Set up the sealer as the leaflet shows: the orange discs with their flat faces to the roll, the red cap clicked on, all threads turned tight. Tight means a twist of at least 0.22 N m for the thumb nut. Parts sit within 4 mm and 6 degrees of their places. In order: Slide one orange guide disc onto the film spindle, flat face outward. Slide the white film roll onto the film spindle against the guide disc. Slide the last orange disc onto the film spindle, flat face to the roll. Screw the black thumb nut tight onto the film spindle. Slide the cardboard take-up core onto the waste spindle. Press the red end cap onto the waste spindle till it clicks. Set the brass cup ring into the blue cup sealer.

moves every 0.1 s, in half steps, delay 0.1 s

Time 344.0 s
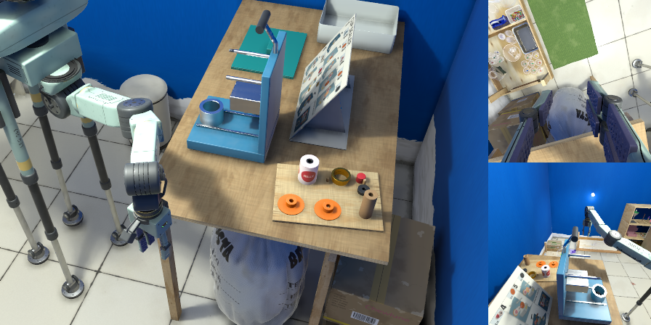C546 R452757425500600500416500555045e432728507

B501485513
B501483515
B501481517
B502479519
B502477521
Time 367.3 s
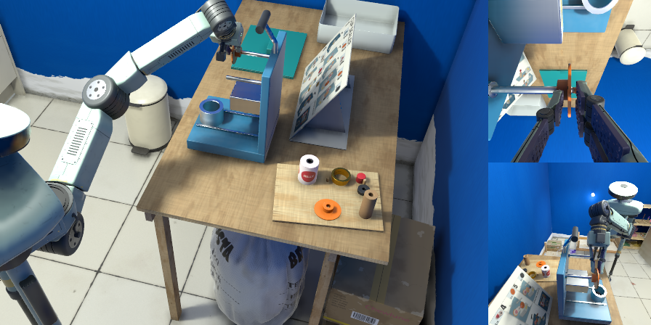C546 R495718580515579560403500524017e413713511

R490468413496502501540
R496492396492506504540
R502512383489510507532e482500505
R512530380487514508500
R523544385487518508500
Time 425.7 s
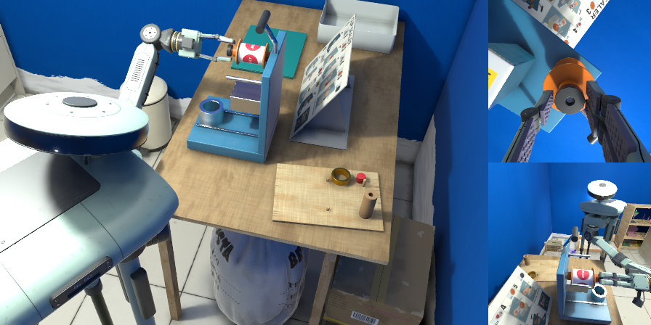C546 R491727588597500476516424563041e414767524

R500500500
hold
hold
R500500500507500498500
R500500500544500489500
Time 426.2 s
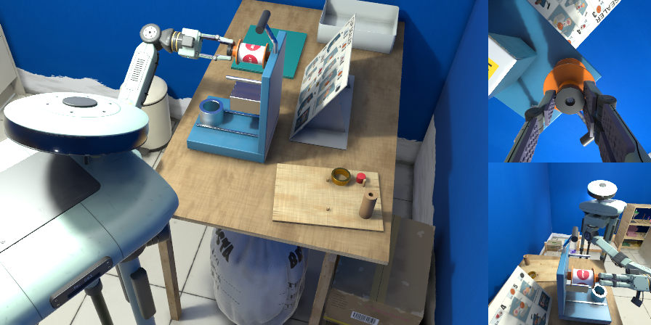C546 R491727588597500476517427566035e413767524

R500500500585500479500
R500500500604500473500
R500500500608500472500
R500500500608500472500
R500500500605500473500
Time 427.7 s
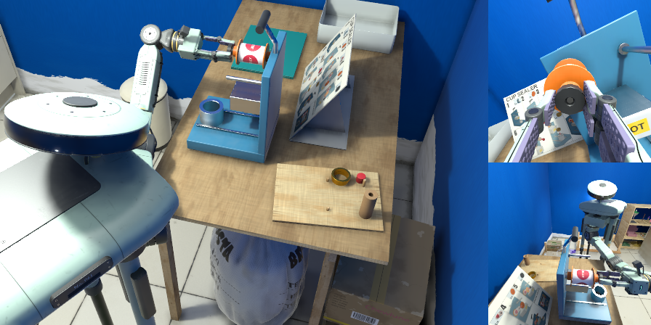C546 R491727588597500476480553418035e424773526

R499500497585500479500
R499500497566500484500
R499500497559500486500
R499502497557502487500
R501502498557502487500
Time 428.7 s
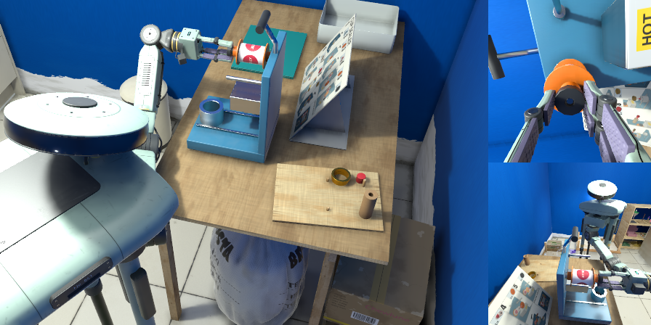C546 R491727588597500475505598519036e428774526

hold
R499500502
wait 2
R499500502500500500510
R499500502500500500507
hold
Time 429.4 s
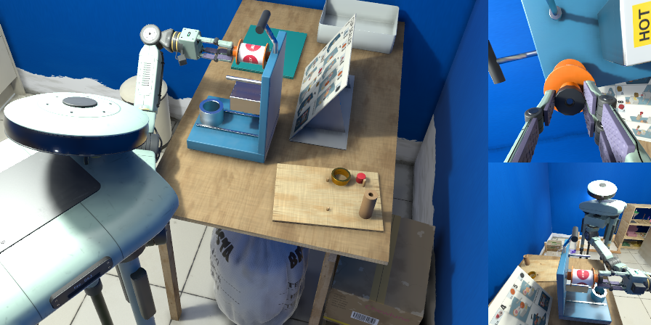C546 R491727588597500475505597522036e428774526

hold
R502500501489500503500
R502500501468500508500
R500500500463500509486
hold
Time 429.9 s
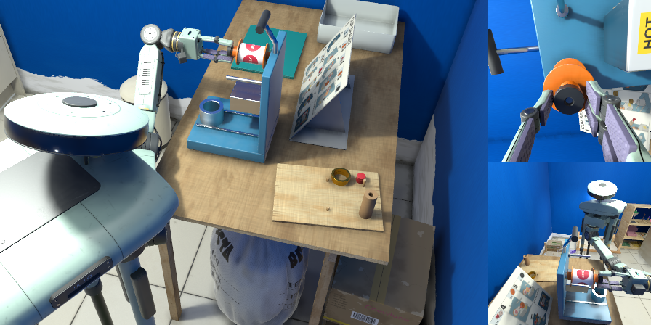C546 R491727588597500475502600507042e428774526

R498500499495500503500
hold
hold
R500502500500500500500
R500502500512500495504
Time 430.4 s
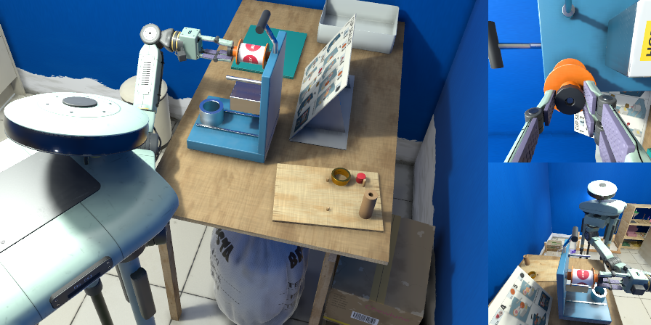C546 R491727588597500475500600502035e427774526

R500502500535500490500
R500502500539500490500
R499500502523498495500
hold
hold
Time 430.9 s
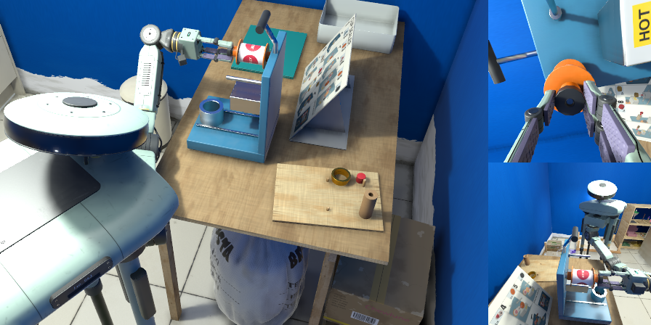C546 R491727588597500476505597522035e428775526

hold
hold
R500500500500500500500
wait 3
R500500500500500500510
R500500500500500500507
hold
hold
R500500500493500502500
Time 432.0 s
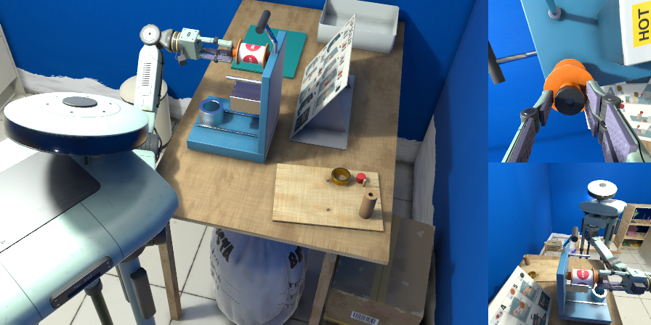C546 R491727588597500476505597522042e428775526

R499500502475500507500
R499500502466500508486
R499500502477500505500
hold
hold
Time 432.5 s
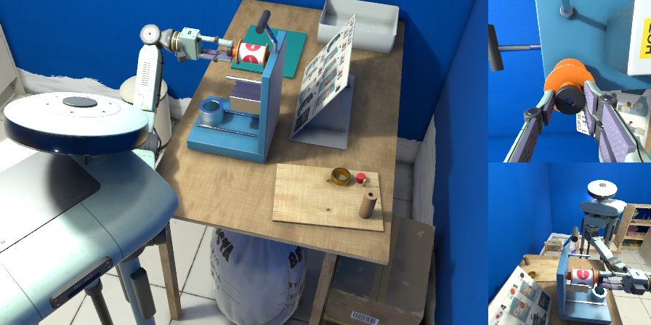C546 R491727588597500475501600504036e427774526

hold
hold
R500502500509500499504
R500502500530500493500
R500502500539500490500
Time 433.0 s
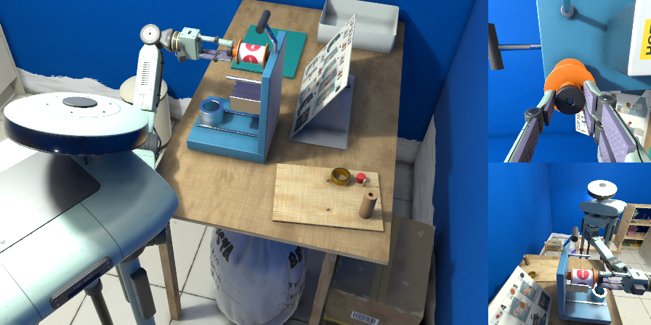C546 R491727588597500475501600505036e427774526

R499500502525500493500
R499500502
hold
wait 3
R499500502503498499510
R499500502503498499507
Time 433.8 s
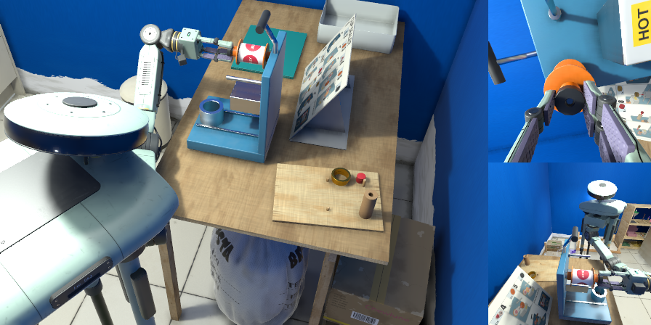C546 R491727588597500475506597523035e428774526

hold
R500500500500500500500
R501500498491500501500
R501500498470500507500
R500500500463500511486
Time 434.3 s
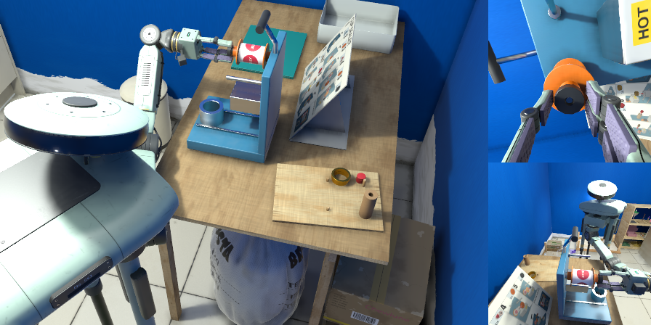C546 R491727588597500476506598521043e427775526

R500498500477500505500
hold
hold
hold
hold
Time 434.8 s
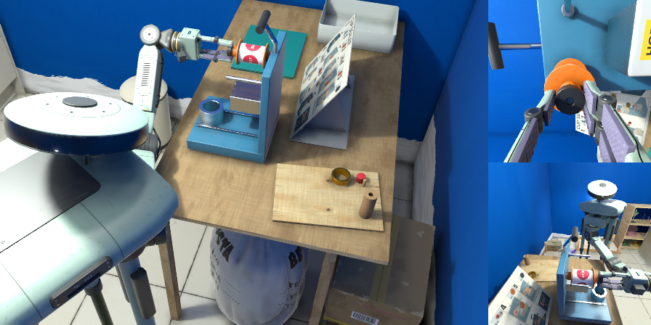C546 R491727588597500476501600503036e427775526

R500502500509500499500
R500502500527500494504
R500502500539500491500
R499502502527500494500
R499500502
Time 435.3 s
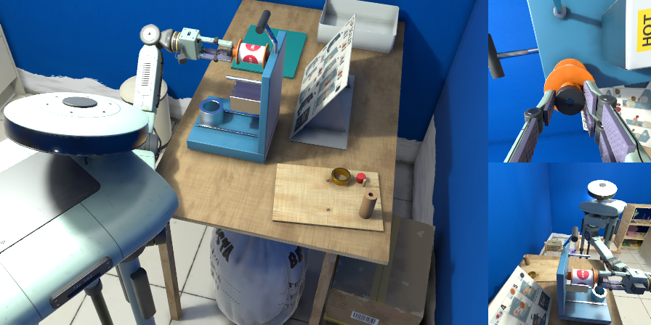C546 R491727588597500476505598519036e427775526

hold
hold
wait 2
R499500502501500498510
R499500502501500498507
hold
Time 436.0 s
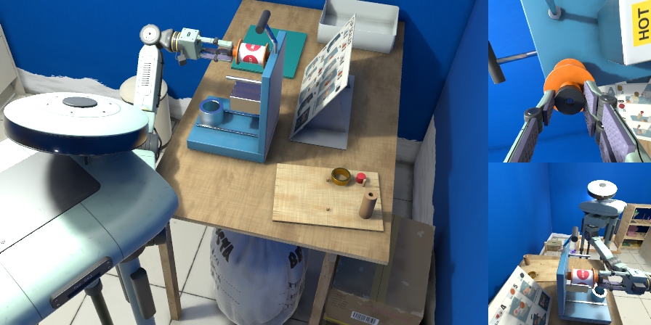C546 R491727588597500476506597522039e427774526

hold
R500500500492500504500
R500500500470500509500
R500500500459500510484
R500500500475500507500
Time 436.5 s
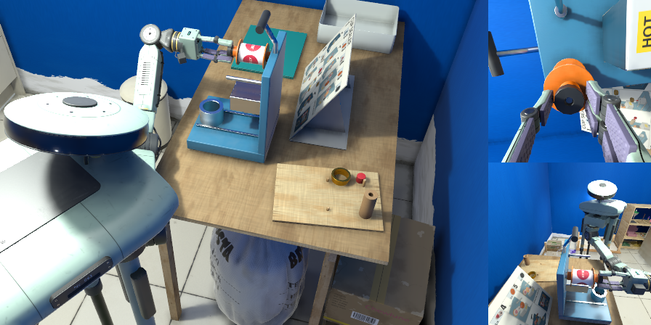C546 R491727588597500475502600509042e427774526

R500500500
hold
hold
R500502500500500500493
R500502500504500499500
R500502500516500497500
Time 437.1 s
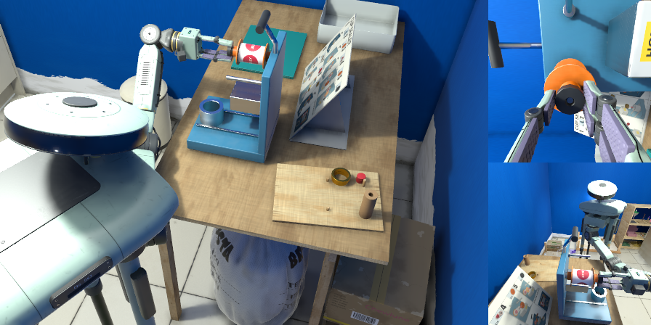C546 R491727588597500475500600502035e427774526

R500502500525500493500
R500502500530500491500
R499502502528500492500
R499500502516498497500
hold
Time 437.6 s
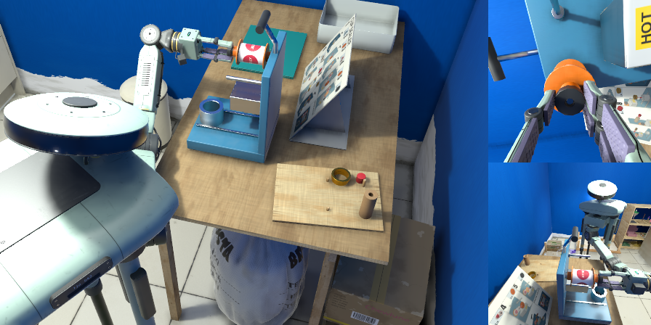C546 R491727588597500475505598520036e427774526

R499500502
hold
R499500502503500499510
R499500502503500499507
hold
hold
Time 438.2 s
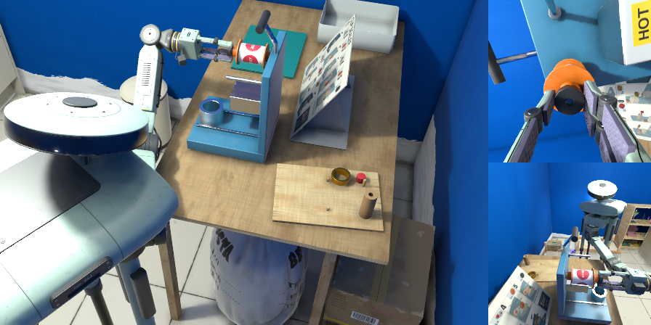C546 R491727588597500476506597523039e427774526

R500498500493500502500
R500500500472500508500
R500500500463500509486
R500500500477500505500
hold
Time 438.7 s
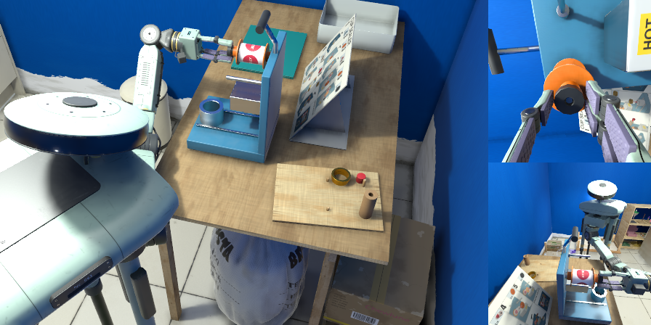C546 R491727588597500476502600507039e427774526

hold
hold
hold
R500502500507500498500
R500502500527500494504
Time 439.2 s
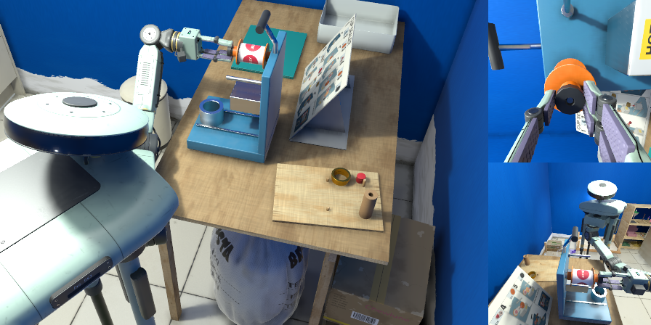C546 R491727588597500476501600504035e427774526

R500502500539500491500
R500502500527500494500
R499500502
hold
R499500502
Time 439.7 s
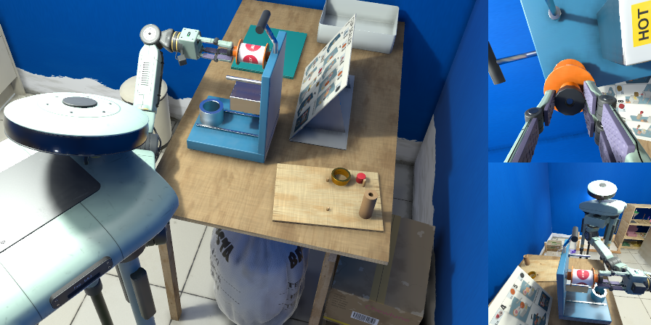C546 R491727588597500475505597523035e427774526

hold
hold
R499500502501498498510
R499500502501498498507
hold
hold
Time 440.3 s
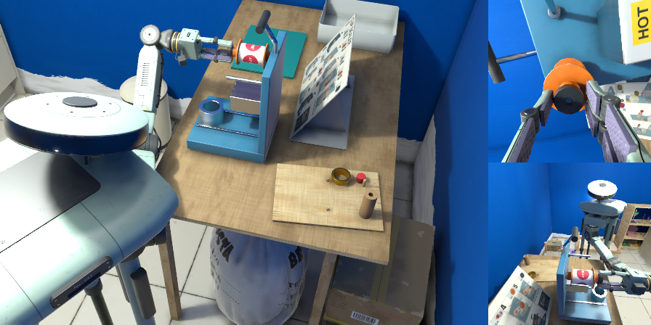C546 R491727588597500476506597523043e427775526

R500498500493500502500
R500500500472500508500
R500500500461500510486
R500500500475500507500
hold
